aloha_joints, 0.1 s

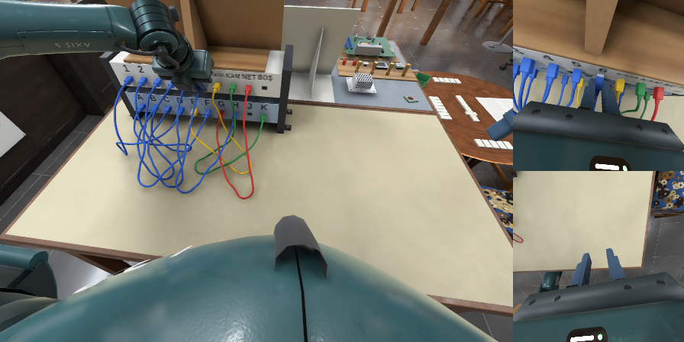R joints 108 72 -80 120 -77 103 -139, 375 -301 263, 16 3 -99, 17 -99 0, 29. L joints 107 47 -111 102 -113 60 -116, 586 222 159, 59 0 -81, 1 -100 0, 13. Torso joints 342. Base. Head 8 52. Camera 103 11 463, 61 9 -79, 14 -99 0
[1.871, 0.823, -1.935, 1.786, -1.971, 1.047, -2.019, 0.12, 1.892, 1.254, -1.394, 2.101, -1.339, 1.804, -2.425, 0.26, 0.342, 0.000, 0.000, 0.000, 0.140, 0.908]

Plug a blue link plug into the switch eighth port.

[1.881, 0.800, -1.958, 1.744, -1.958, 1.016, -2.032, 0.00, 1.891, 1.250, -1.395, 2.094, -1.340, 1.804, -2.428, 0.26, 0.341, 0.000, 0.000, 0.000, 0.140, 0.908]
